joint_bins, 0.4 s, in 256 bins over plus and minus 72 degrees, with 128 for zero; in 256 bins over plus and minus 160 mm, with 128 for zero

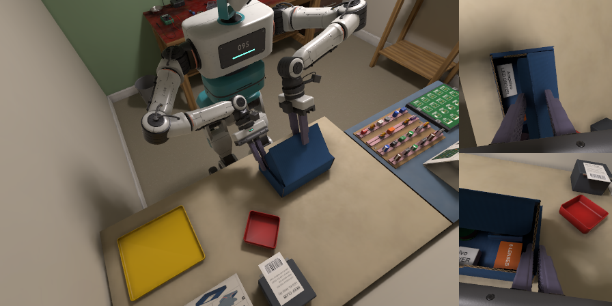R joints 84 39 -107 132 -154 86 -77, 481 -127 68, 73 0 -68, 0 -100 0, 9. L joints 107 17 -100 103 -99 79 -3, 498 15 154, 40 -1 -92, 92 0 40, 36. Torso joints 340. Base. Camera 868 -418 824, -55 22 -80, 50 86 -10

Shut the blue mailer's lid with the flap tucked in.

128 128 128 128 127 128 128 59 128 128 128 128 128 128 128 70 128 128 128 128
